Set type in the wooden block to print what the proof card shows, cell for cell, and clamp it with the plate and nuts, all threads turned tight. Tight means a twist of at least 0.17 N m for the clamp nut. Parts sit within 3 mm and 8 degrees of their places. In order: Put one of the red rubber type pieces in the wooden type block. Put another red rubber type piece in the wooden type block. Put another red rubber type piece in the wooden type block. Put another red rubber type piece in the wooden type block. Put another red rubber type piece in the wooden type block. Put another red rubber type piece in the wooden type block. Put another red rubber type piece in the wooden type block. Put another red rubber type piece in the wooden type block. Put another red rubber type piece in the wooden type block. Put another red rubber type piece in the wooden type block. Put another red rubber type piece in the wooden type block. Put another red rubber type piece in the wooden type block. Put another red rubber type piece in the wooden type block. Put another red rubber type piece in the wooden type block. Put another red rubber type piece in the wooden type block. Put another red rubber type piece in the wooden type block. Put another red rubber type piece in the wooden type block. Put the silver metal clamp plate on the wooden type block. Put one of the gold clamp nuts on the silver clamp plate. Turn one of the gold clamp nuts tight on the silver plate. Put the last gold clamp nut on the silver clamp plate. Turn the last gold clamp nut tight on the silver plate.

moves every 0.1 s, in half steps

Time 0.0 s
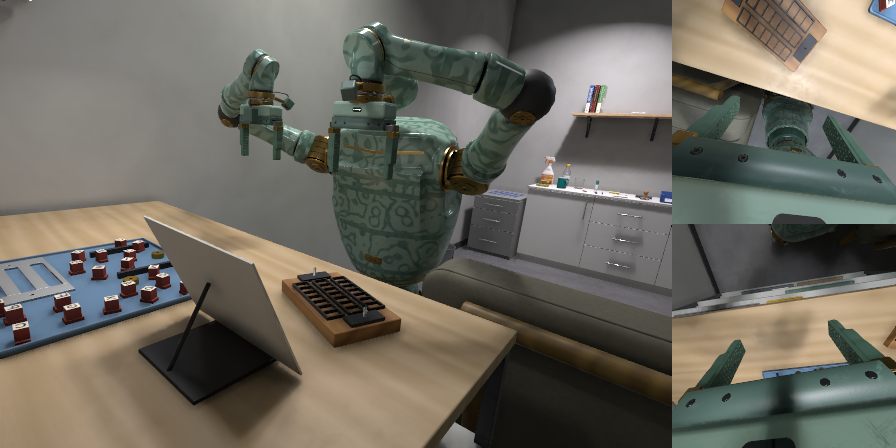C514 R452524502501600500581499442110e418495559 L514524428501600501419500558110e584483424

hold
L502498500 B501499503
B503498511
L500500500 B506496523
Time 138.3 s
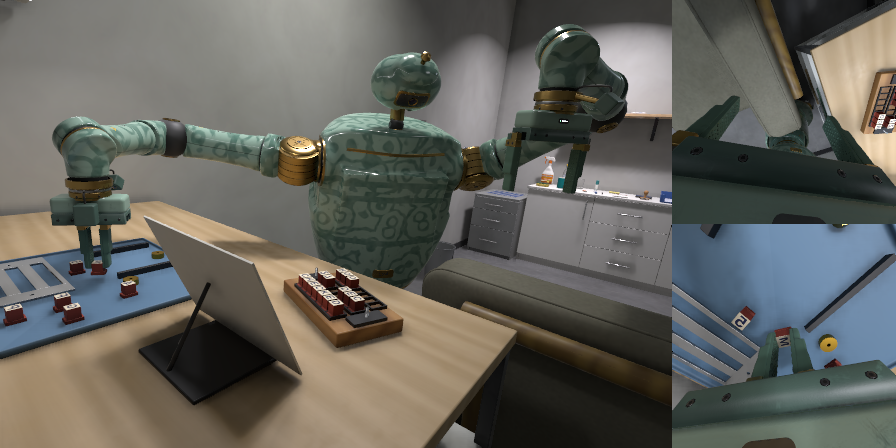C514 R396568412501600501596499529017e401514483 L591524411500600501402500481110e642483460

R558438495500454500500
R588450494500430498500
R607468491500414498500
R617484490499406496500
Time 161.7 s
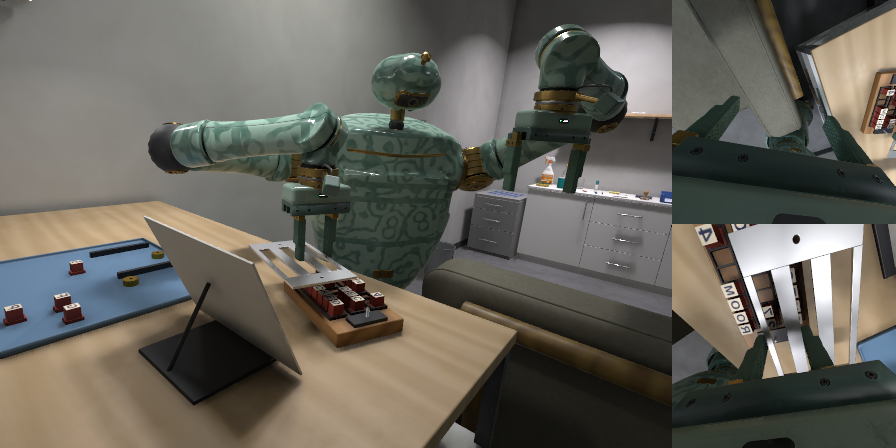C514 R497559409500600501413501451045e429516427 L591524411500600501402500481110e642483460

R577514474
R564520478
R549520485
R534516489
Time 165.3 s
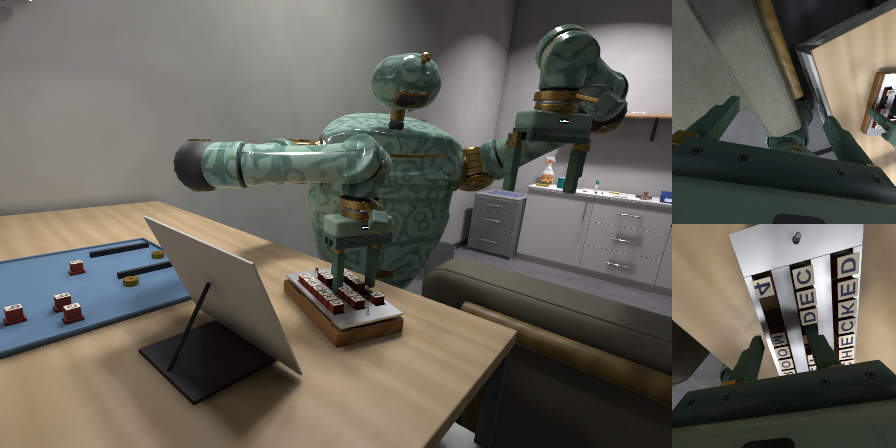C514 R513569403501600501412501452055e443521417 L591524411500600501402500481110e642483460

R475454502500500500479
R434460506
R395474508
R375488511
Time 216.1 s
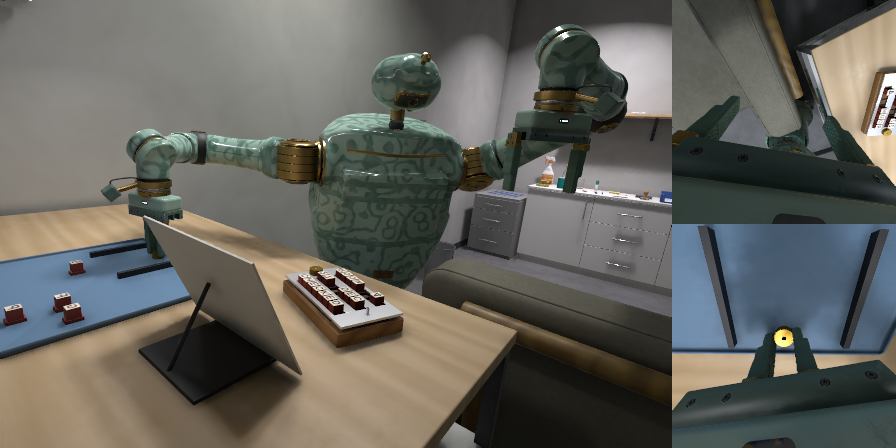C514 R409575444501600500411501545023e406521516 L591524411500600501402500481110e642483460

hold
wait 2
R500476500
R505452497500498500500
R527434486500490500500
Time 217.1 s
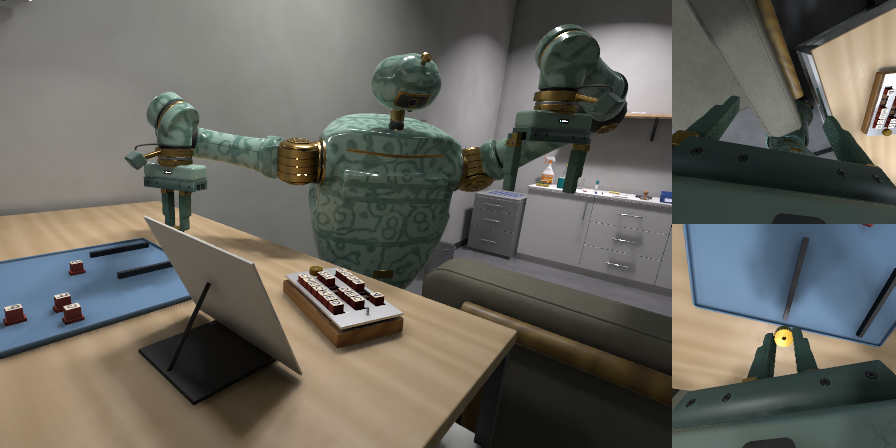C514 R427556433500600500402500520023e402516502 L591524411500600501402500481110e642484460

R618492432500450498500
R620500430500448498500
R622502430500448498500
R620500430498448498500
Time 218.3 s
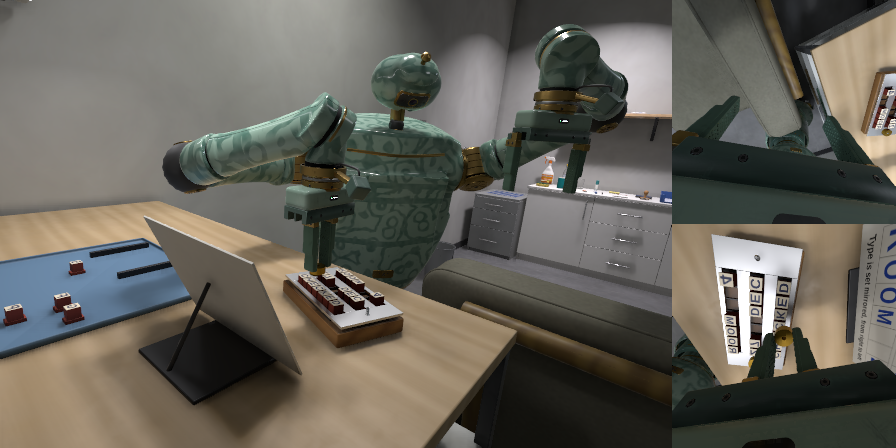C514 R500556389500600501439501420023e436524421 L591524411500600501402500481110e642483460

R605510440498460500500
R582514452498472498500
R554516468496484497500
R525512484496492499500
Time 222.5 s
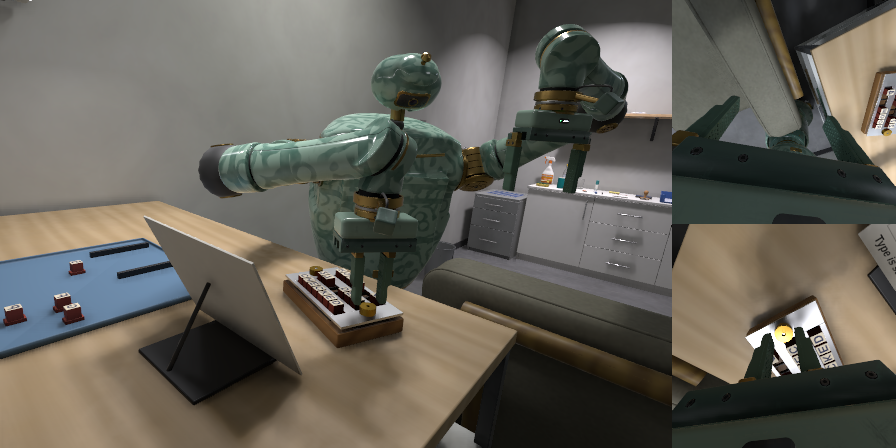C514 R517563378500600500406500466015e455522412 L591524411500600501402500481110e642483460

R500498500500396500500
R500500502500398502500
R500498502500398502500
R500498502502398500500
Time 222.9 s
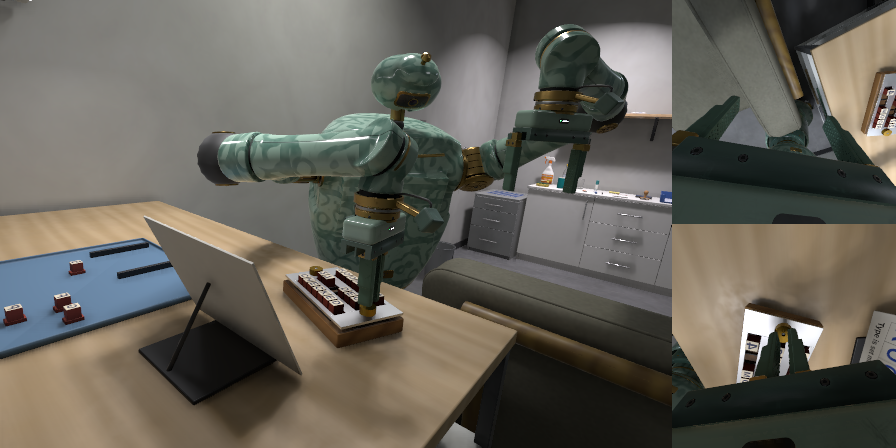C514 R517563378500600499455499411012e455517412 L591524411500600501402500481110e642483460

R500498500502400500500e498488502
R500498500500400500500
R500500502500398500500
R500498502500398500500
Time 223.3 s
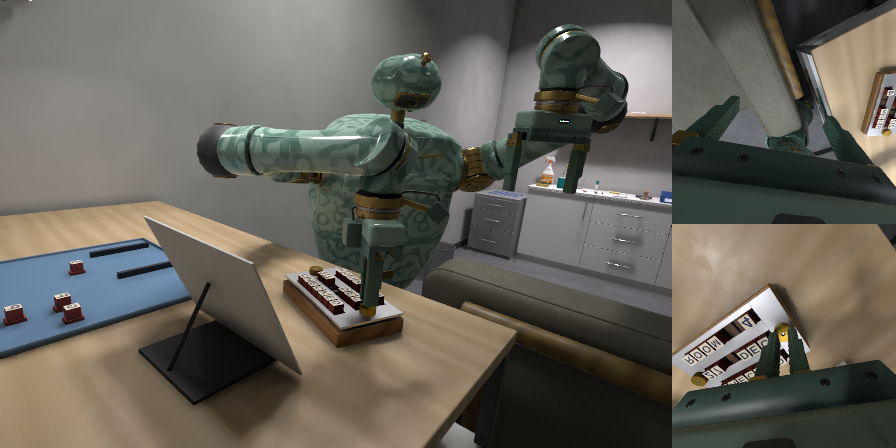C514 R517563378500600500527500404012e454514413 L591524411500600501402500481110e642484460

R500498502502398500500
R500498500502398500500
R500500500500404500500
R498508502500440500500
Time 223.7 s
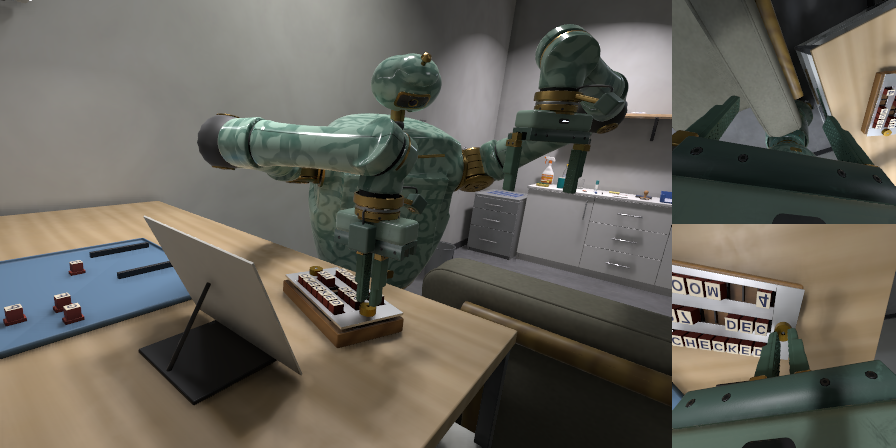C514 R517564378500600500584500446012e455510413 L591524411500600501402500481110e642484460

R498514502500484500500
R500512502500544500500
R502504500498590500500e498524498
R502502500498610500500
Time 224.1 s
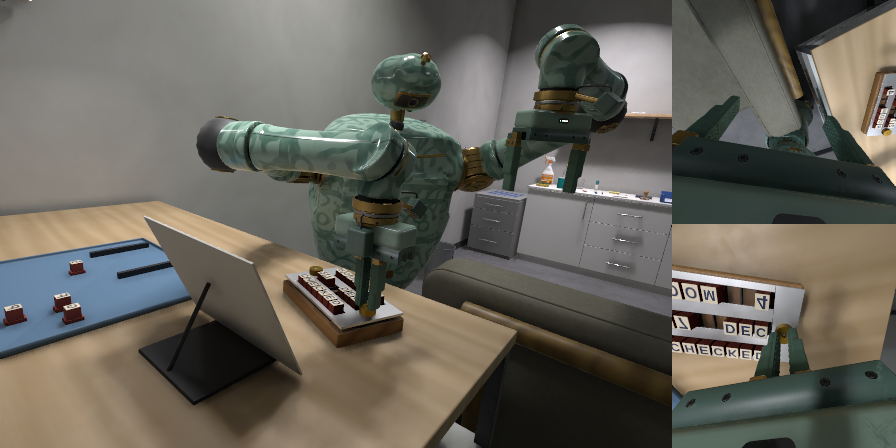C514 R516565378500600500570500429012e454513413 L591524411500600501402500481110e642484460

R500502500500616500500
R500502502500616500500
R502502502498616500500
R500502500498616500500
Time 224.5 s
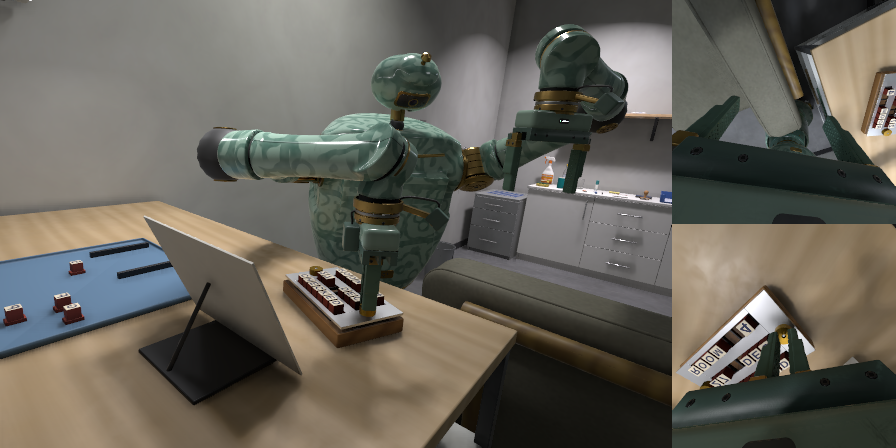C514 R517565378500600500495500400012e455517412 L591524411500600501402500481110e642484460

R500502500498616498500
R500502500498616498500
R500502500500618500500
R502502500500616500500e507530497
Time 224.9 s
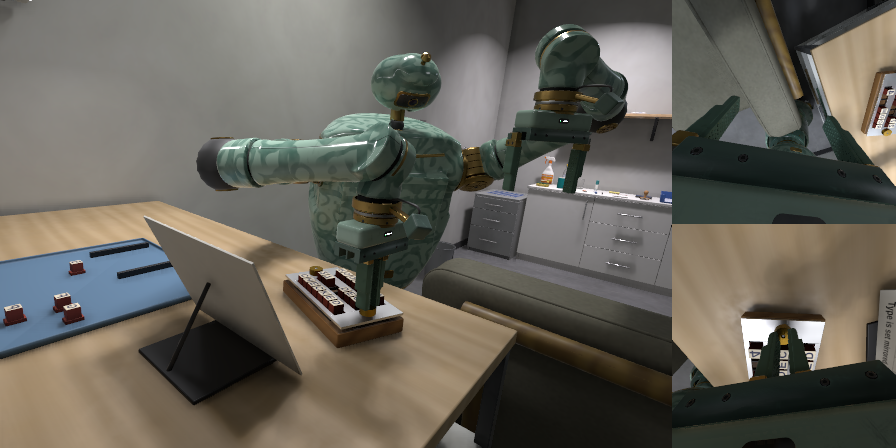C514 R516565378500600500422500437012e455521412 L591524411500600501402500481110e642484460

R502502500498616500500
R500502500498616500500
R500502500500618500500
R500502500500616500500
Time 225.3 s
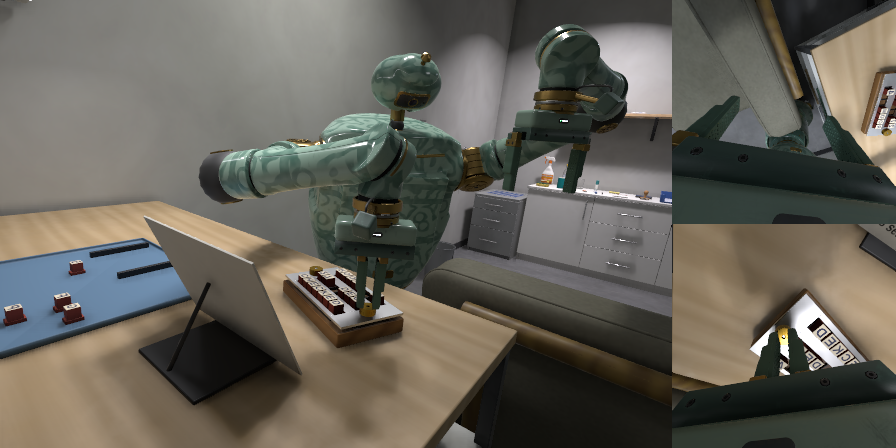C514 R517565378500600500401500516012e456526412 L591524411500600501402500481110e642484460

R500502500500616500500e502510500
R500502500498616500500e500502500
R500502500498616500500e500498500
R500502500500616500500e500498500
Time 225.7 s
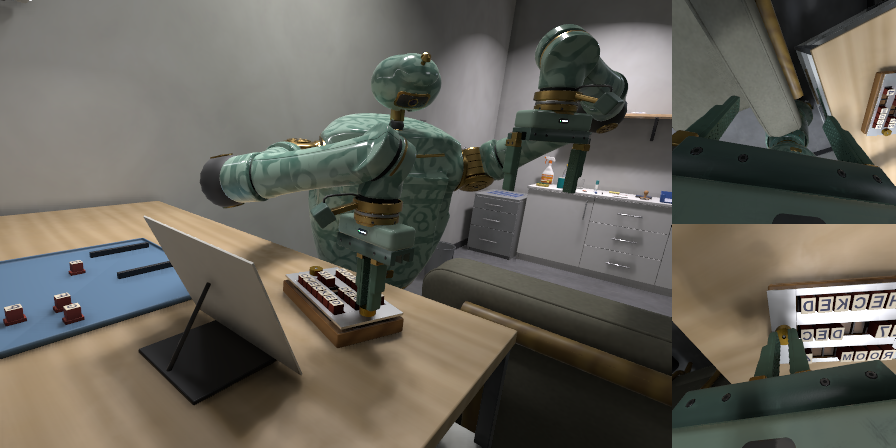C514 R517565378500600500445500584012e456527412 L591524411500600501402500481110e642483460

R500502500500616500500
R500502500500614500500e500502500
R500502500500616500500e498498500
R500502500500616500500
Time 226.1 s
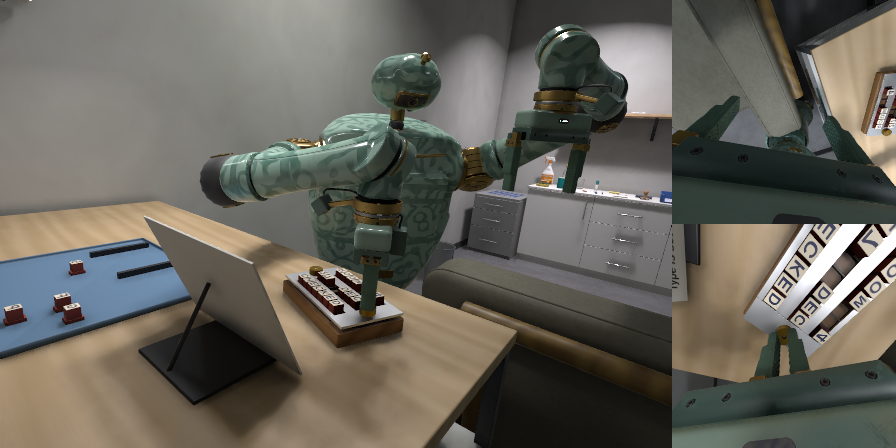C514 R516565378500600500526500596012e456527412 L591524411500600501402500481110e642484460

R500502500500614500500
R500502500498614500500
R500502502498608500500
R502502502500570500500
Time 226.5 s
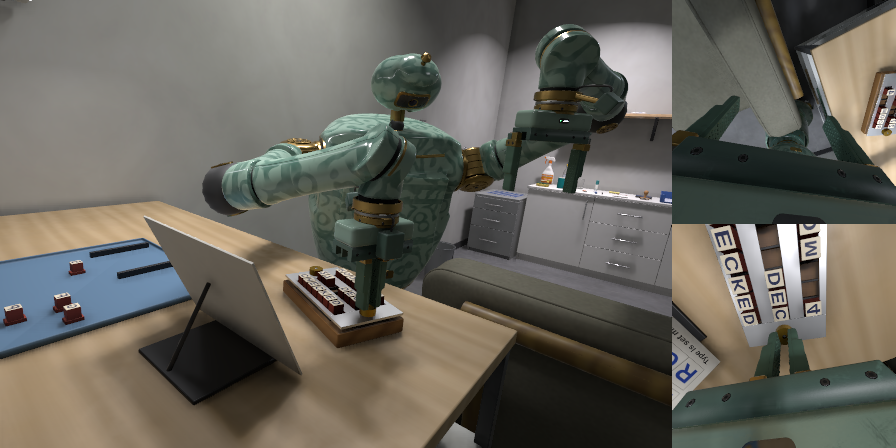C514 R516565378500600500588500547012e457531412 L591524411500600501402500481110e642484460

hold
R502502500500504500500
hold
hold
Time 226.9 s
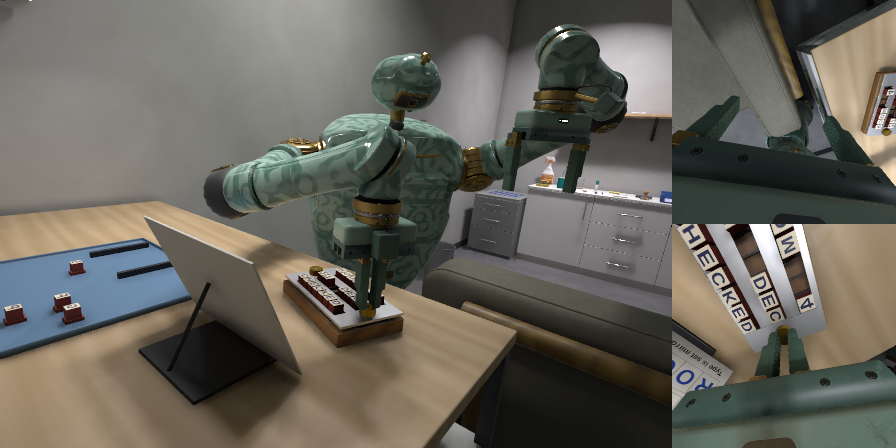C514 R516565378500600500593500536012e457532412 L591524411500600501402500481110e642484460

R500496500
R500490500500490500500
R500490500500452500500
R500494502500412500500
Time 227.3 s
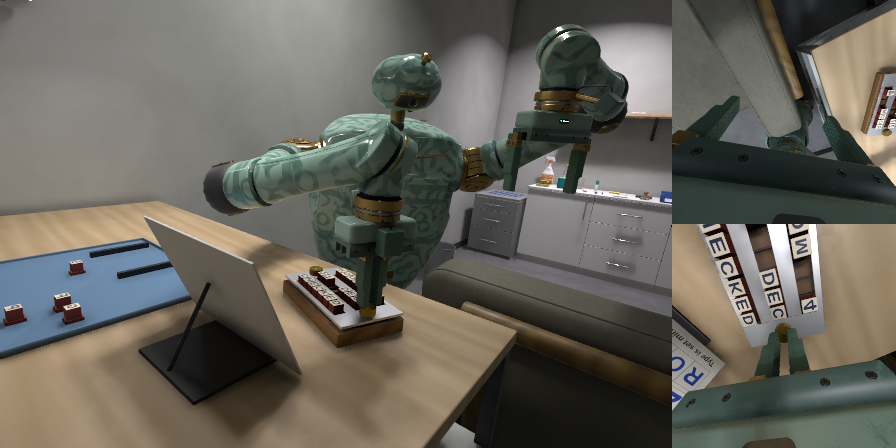C514 R517564378500600500583500556012e457530412 L591524411500600501402500481110e642484460

R500498502500390500500
R500498500500384500500
R500498500500384500500
R500498502500386500500
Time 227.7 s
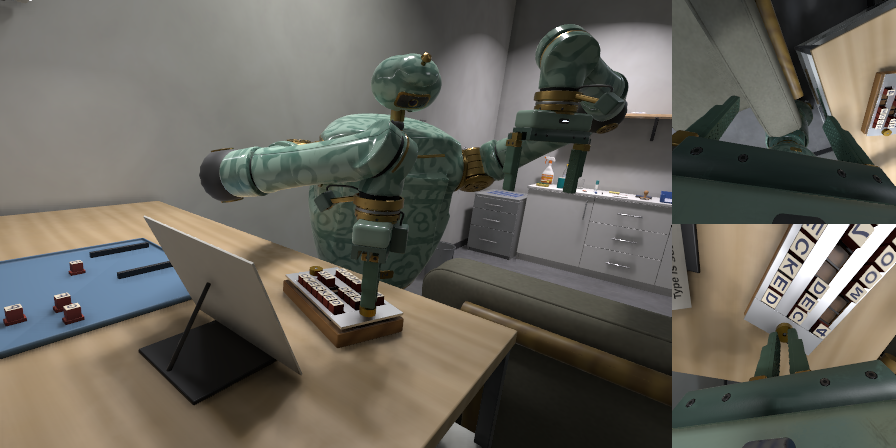C514 R517564378500600500514500599012e456525412 L591524411500600501402500481110e642484460

R500498502500386500500
R498498502500386500500
R498498500500386500500
R500500500500386500500
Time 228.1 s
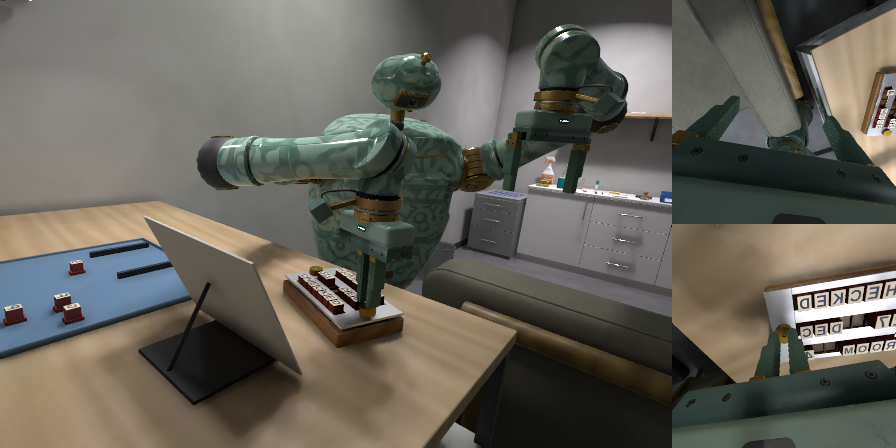C514 R516564378500600500436500577012e455520412 L591524411500600501402500481110e642484460

R500498500500386500500
R500498502500386500500
R500498502500386502500
R500498502500384502500
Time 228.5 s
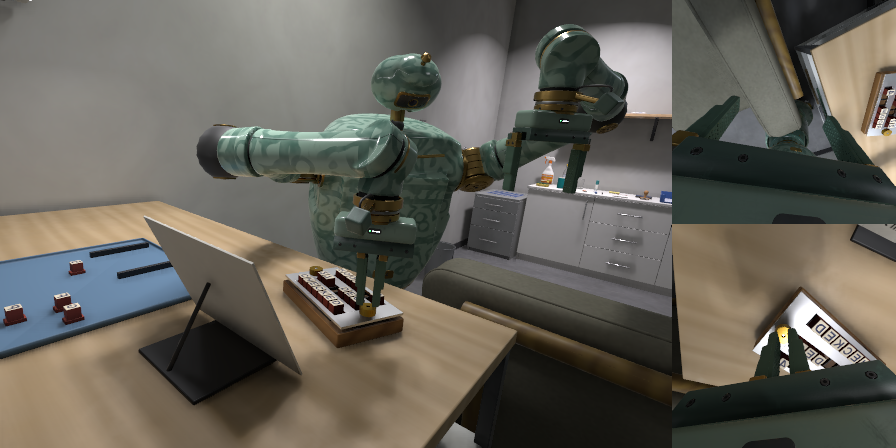C514 R517564378500600500400500504012e454515413 L591524411500600501402500481110e642484460

R500498500500384500500e500488502
R500500500500384500500
R500500502502386500500
R500498502500386500500
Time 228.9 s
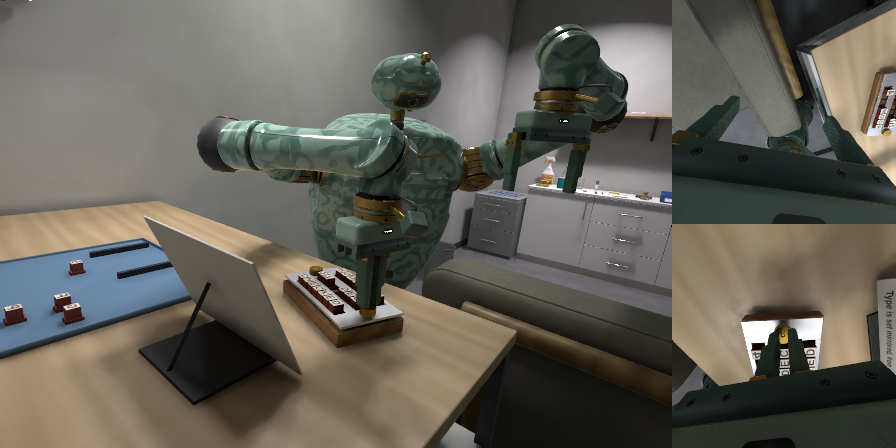C514 R517564378500600500430500429012e455512413 L591524411500600501402500481110e642483460

R500498502500384500500
R500498500500386500500
R500498500502386502500
R500498502502384502500
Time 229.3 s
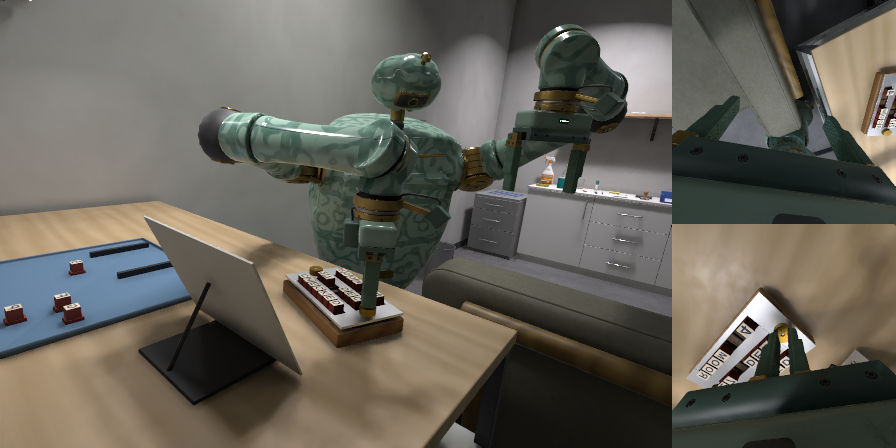C514 R517564378499600500506500400012e455508413 L591524411500600501402500481110e642484460

R500498502500384500500
R498498500500386500500
R498498500502386500500
R500498502502386500500
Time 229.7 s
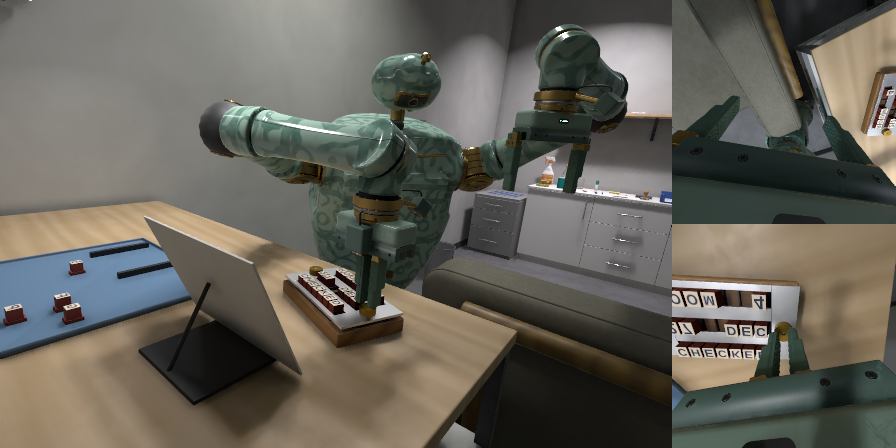C514 R517564378500600500578500438012e455505414 L591524411500600501402500481110e642484460

R500498502500386500500
R500502502500392500500
R500506500500432500500
R500514500500482502500
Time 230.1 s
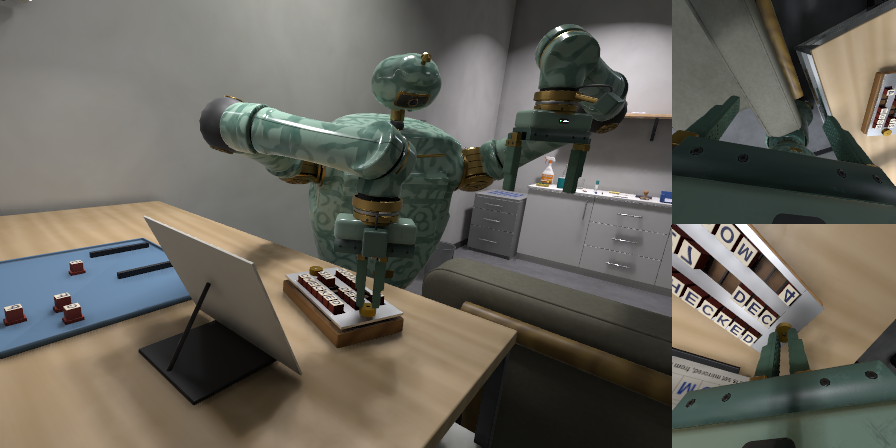C514 R517565378500600500600500493012e455504414 L591524411500600501402500481110e642483460

R500512502500542500500
R500506502500588500500
R500506502500610500500
R500506502500618500500
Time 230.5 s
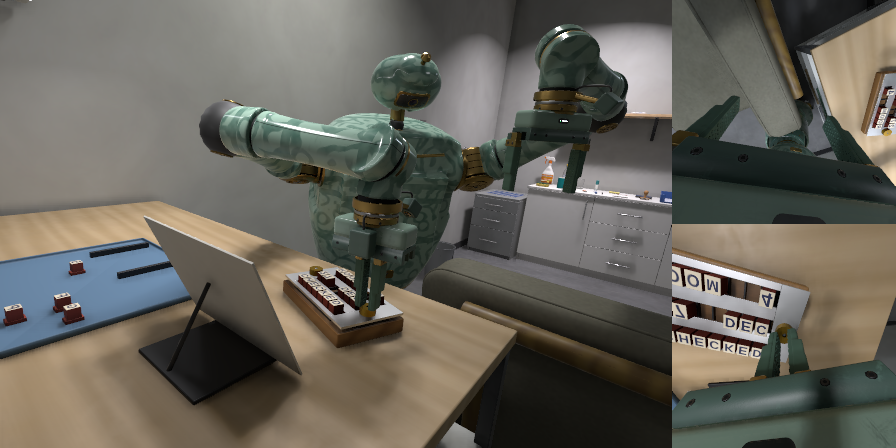C514 R516565378500600500578500437012e455505414 L591524411500600501402500481110e642484460

R502506500498618500500
R502506500498618500500
R502506500498616498500
R500506500500618498500e497526495
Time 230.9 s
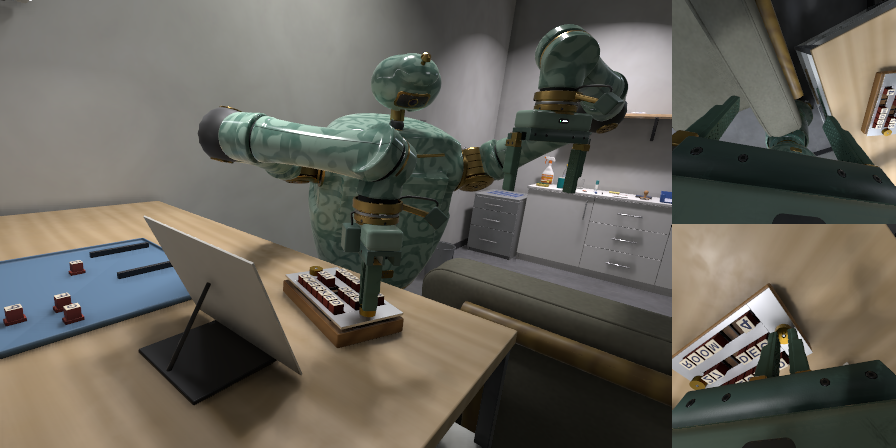C514 R517565378500600500506500400012e455508414 L591524411500600501402500481110e642484460

R500506500500616500500
R500506500498618500500
R500506498498618500500
R500506498498618500500
